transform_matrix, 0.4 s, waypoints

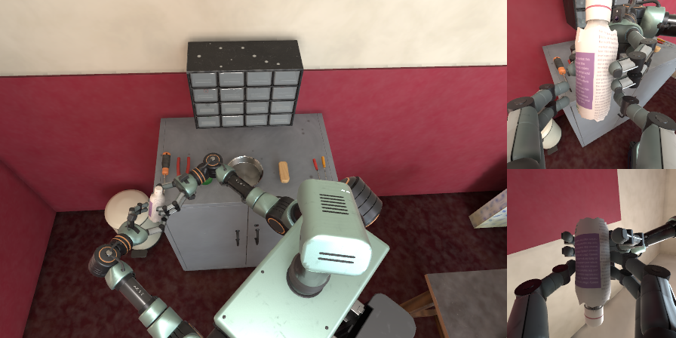R 576 6 173, 13 99 -1, -98 13 15, 40, tips 0 -27 144, 12 30 146, -12 28 146. L 573 27 143, 27 -86 -43, -96 -28 -5, 62, tips 0 40 146, 12 -38 146, -12 -39 146. Camera 35 195 1167, 33 -43 -84, -76 -65 3
right matrix: -0.155 -0.979 0.134 0.576 0.010 0.134 0.991 0.006 -0.988 0.155 -0.011 0.173; gripper: 0.040; thumb: 0.000 -0.027 0.144; index: 0.012 0.030 0.146; middle: -0.012 0.028 0.146
left matrix: 0.082 -0.960 0.269 0.573 -0.429 -0.277 -0.860 0.027 0.899 -0.045 -0.435 0.143; gripper: 0.062; thumb: 0.000 0.040 0.146; index: 0.012 -0.038 0.146; middle: -0.012 -0.039 0.146

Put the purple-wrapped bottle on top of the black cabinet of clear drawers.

right gripper: 0.025; thumb: 0.000 0.002 0.132; index: 0.012 0.005 0.139; middle: -0.012 0.003 0.138
left matrix: 0.082 -0.960 0.269 0.570 -0.429 -0.277 -0.860 0.037 0.899 -0.045 -0.435 0.148; middle: -0.012 -0.038 0.146
